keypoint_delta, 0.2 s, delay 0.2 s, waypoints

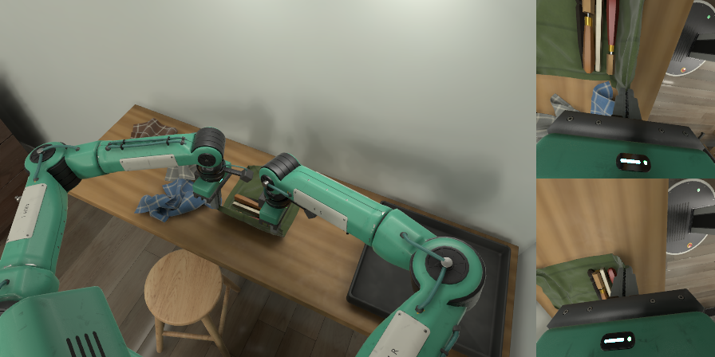R 22 837 465, -3 100 -8, -43 -8 -90, 3. L -139 836 538, -3 100 -8, -44 -8 -89, 3. Base. Camera 927, 0 80 60, 100 0 0

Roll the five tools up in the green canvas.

R512495525499500496495497488 L512494525494498488498501496 B500499500
